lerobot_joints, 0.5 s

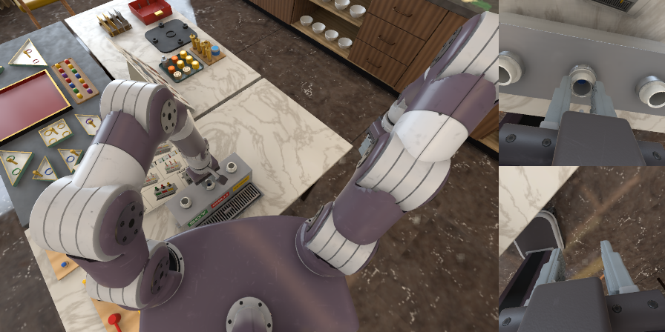R joints 45 32 4 112 0 33 -45, 331 -457 1069, -1 0 -100, 1 -100 0, 48. L joints -19 19 55 92 0 14 52, 356 88 943, 0 0 -100, 54 -84 -1, 28. Torso joints 839. Base. Camera 6 -11 1695, 46 -7 -89, -15 -99 0
{"right_j1.pos": 44.7, "right_j2.pos": 32.3, "right_j3.pos": 3.8, "right_j4.pos": 111.5, "right_j5.pos": -0.2, "right_j6.pos": 32.7, "right_j7.pos": -45.0, "right_grip.pos": 52, "left_j1.pos": -18.8, "left_j2.pos": 19.2, "left_j3.pos": 54.8, "left_j4.pos": 92.3, "left_j5.pos": -0.3, "left_j6.pos": 13.9, "left_j7.pos": 51.6, "left_grip.pos": 30, "t1.pos": 838.5, "forward.pos": 0.0, "left.pos": 0.0, "turn_left.pos": 0.0}

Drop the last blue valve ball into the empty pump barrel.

{"right_j1.pos": 44.7, "right_j2.pos": 32.3, "right_j3.pos": 3.8, "right_j4.pos": 111.6, "right_j5.pos": -0.2, "right_j6.pos": 32.6, "right_j7.pos": -45.1, "right_grip.pos": 52, "left_j1.pos": -18.3, "left_j2.pos": 16.7, "left_j3.pos": 54.2, "left_j4.pos": 94.2, "left_j5.pos": -0.2, "left_j6.pos": 15.1, "left_j7.pos": 51.0, "left_grip.pos": 30, "t1.pos": 838.5, "forward.pos": 0.0, "left.pos": 0.0, "turn_left.pos": 0.0}
